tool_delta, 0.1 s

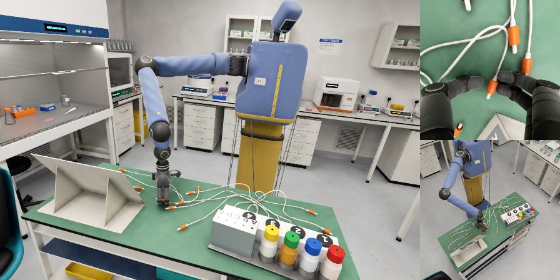R -184 714 909, 1 100 -3, 18 -3 -98, 24, tips 0 -24 158, 15 23 160, -15 23 160. Base. Camera 718, 2 38 92, 100 -6 0

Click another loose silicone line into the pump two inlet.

R500501501503500500500i500500500m500500500 B500500500
